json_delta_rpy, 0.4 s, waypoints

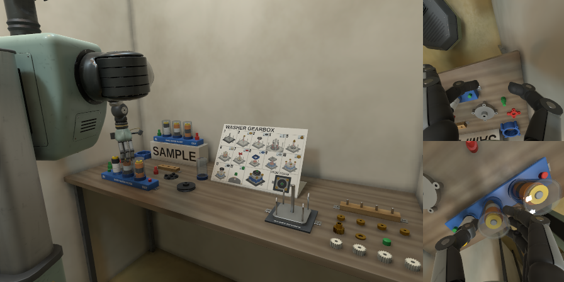R 582 88 952, -1 -3 -100, -77 -64 3, 49, tips 0 -33 145, 23 25 146, 0 33 147, -23 25 146. L 580 404 987, -1 0 -100, 67 74 0, 48, tips 0 34 129, 23 -101 131, 0 -32 131, -23 -100 131. Base. Camera -493 -546 1291, 96 18 -22, 18 -98 -3

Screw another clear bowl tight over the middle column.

{"right": {"position": {"x": 0.8, "y": -2.1, "z": -0.3}, "rotation": {"roll": 0.2, "pitch": -0.3, "yaw": -47.5}, "grip": 0.27, "thumb": {"thumb_x": 0.0, "thumb_y": 10.0, "thumb_z": -1.9}, "index": {"index_x": 0.0, "index_y": -1.0, "index_z": 0.0}, "middle": {"middle_x": 0.0, "middle_y": -11.9, "middle_z": -2.1}, "ring": {"ring_x": 0.0, "ring_y": 1.0, "ring_z": 0.0}}, "left": {"position": {"x": 0.1, "y": -0.2, "z": 0.1}, "rotation": {"roll": 0.0, "pitch": 0.1, "yaw": -0.6}, "thumb": {"thumb_x": 0.0, "thumb_y": 1.4, "thumb_z": -0.3}, "index": {"index_x": 0.0, "index_y": -2.3, "index_z": -2.2}, "middle": {"middle_x": 0.0, "middle_y": -0.3, "middle_z": 0.1}, "ring": {"ring_x": 0.0, "ring_y": -2.6, "ring_z": -2.5}}, "base": {"forward": 0.0, "left": -0.1, "turn_left": 0.0}}
